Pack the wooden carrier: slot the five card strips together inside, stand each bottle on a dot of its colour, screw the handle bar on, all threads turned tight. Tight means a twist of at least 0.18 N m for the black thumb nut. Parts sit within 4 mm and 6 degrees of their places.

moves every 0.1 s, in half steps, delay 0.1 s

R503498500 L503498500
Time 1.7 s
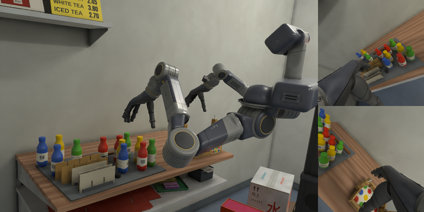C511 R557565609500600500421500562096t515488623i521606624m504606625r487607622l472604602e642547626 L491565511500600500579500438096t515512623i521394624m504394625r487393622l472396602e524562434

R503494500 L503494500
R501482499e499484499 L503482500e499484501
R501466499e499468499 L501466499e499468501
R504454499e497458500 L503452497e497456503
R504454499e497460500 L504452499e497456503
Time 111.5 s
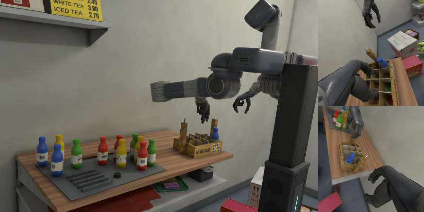C511 R643577676500600500401500517038t515521624i524573625m507573625r491540566l479539560e698558612 L571585626502600500462501408040t515481624i524425626m507426625r490460564l479461560e504539543

L411498434498476501500e455500414
L410500437498474501500e460500411
L409504438498474501500e469502410
L408504441498476501500e475502408
L408504444500476500500e484506407
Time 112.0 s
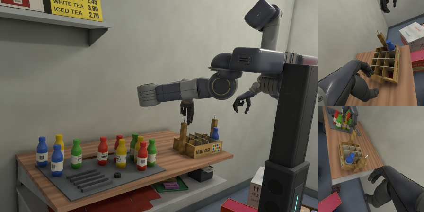C511 R643577676500600500401500517038t515521624i524573625m507573625r491540566l479539560e698557611 L547586609502600500485500401041t515481624i524425626m507426625r490460566l479461560e494540517

L404506446500476500500e491504410
L404506449498476501500e496502414
L402506450498476501500e502500420
L401508452499476503500e506502426
L401510455499474503500e509500437
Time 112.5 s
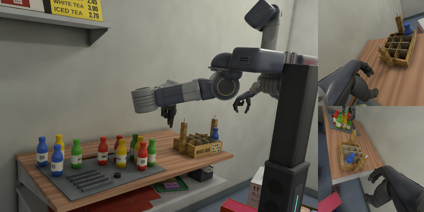C511 R643577676500600500401500517038t515521624i524573625m507573625r491540566l479539560e698557612 L520587595501600500508500400041t515481624i524425626m507426625r490460566l479461560e494541494

L400510458500474500500e510500443
L400508461500476500500e511500452
L398510465501476502500e511500462
L399510466501476502500
L397512467498476501500
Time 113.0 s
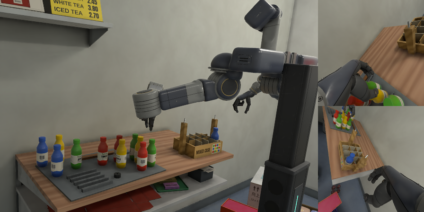C511 R643577676500600500401500517038t515521624i524573625m507573625r491540566l479539560e698558612 L492590585501600501531500405041t515481624i524425626m507426625r490460566l479461560e497541480

L396512470498476501500
L396512473501476502500e501496494
L401512477501476502500
L426520482501482502500
L456524488501490502500
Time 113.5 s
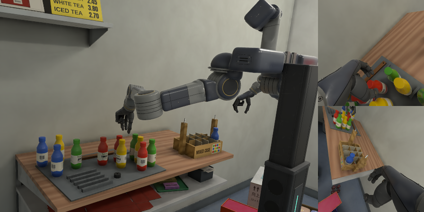C511 R643577676500600500401500517038t515521624i524573625m507573625r491540566l479539560e698557612 L465594578500600500551500414041t515481624i524425626m507426625r490460566l479461560e497542479

L481516493
L496506498498498501500
hold
L502498499
hold
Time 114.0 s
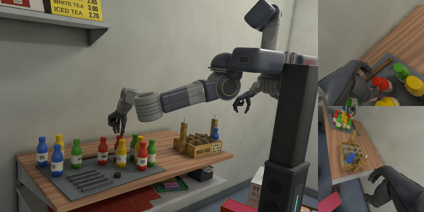C511 R643577676500600500401500517038t515521624i524573625m507573625r491540566l479539560e698557612 L461597577500600500554500416041t515481624i524425626m507426625r490460566l479461560e497543480

hold
L503498501
hold
L503500501
L502500499
hold
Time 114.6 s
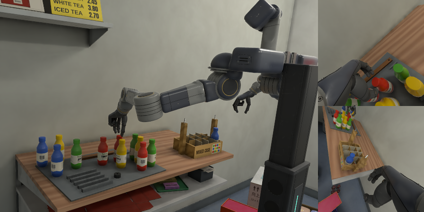C511 R643577676500600500401500517038t515521624i524573625m507573625r491540566l479539560e698557612 L461597578500600500554500416041t515481624i524425626m507426625r490460566l479461560e497543480

hold
L501512497t500494500i500506500m500505500
L499524498502500499500
L499528498t500495500i500506500m500505500
L501528497t500495500i500506500m500505500
L501518497t500496500i500506500m500505500
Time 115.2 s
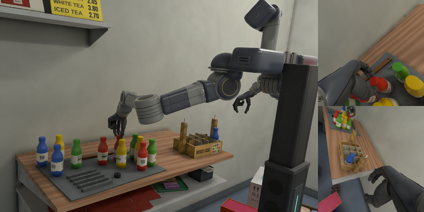C511 R643577676500600500401500517038t515521624i524573625m507573625r491540566l479539560e698557612 L461602578501600500554500416029t515475625i524432626m507431625r490460566l479461560e498546481

Lt500495500i500501500m500505500
L502502496t500500499m500505500
Lt501495499i499505499m500501500
L501502497t501490497i499508498m500503498r500500498l500499498
Lt501484496i499510497m499505497r500500497l501500497
